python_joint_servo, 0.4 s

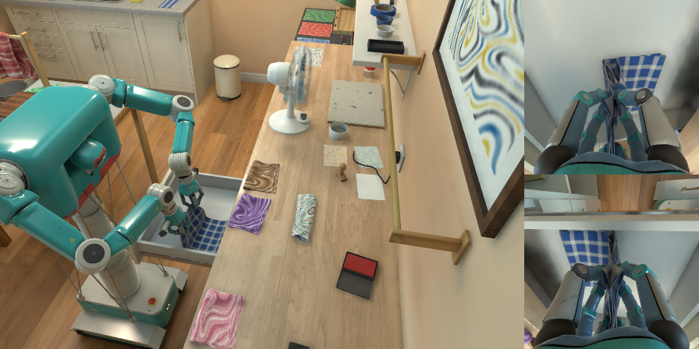R joints 53 21 -63 94 48 -87 -60, 435 -41 876, 17 9 -98, -69 73 -6, 7, tips 0 -11 122, 10 0 122, 0 9 121, -11 0 122. L joints 60 35 -74 100 58 -76 -58, 437 96 875, 17 -9 -98, 72 69 6, 7, tips 0 12 122, 7 0 121, 0 -8 120, -13 0 123. Torso joints 523. Base. Camera 925 -847 2011, -15 71 -69, 98 21 -1
right.servo_j([0.928, 0.375, -1.093, 1.642, 0.841, -1.526, -1.043])
right.gripper.move(0.007)
right.move_thumb(0.000, -0.011, 0.122)
right.move_index(0.010, 0.000, 0.122)
right.move_middle(0.000, 0.009, 0.121)
right.move_ring(-0.011, 0.000, 0.122)
left.servo_j([1.048, 0.604, -1.290, 1.754, 1.005, -1.332, -1.018])
left.gripper.move(0.007)
left.move_thumb(0.000, 0.012, 0.122)
left.move_index(0.007, 0.000, 0.121)
left.move_middle(0.000, -0.008, 0.120)
left.move_ring(-0.013, 0.000, 0.123)
torso.move(0.523)
base.move(0.000, 0.000, 0.000)

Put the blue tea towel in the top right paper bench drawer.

right.servo_j([0.883, 0.374, -1.131, 1.672, 0.796, -1.505, -1.017])
right.gripper.move(0.000)
right.move_thumb(0.000, -0.007, 0.120)
right.move_index(0.003, 0.000, 0.118)
right.move_middle(0.000, 0.003, 0.118)
right.move_ring(-0.003, 0.000, 0.118)
left.servo_j([1.000, 0.599, -1.322, 1.786, 0.942, -1.318, -0.967])
left.gripper.move(0.000)
left.move_thumb(0.000, 0.006, 0.119)
left.move_index(0.002, 0.000, 0.118)
left.move_middle(0.000, -0.004, 0.118)
left.move_ring(-0.002, 0.000, 0.118)
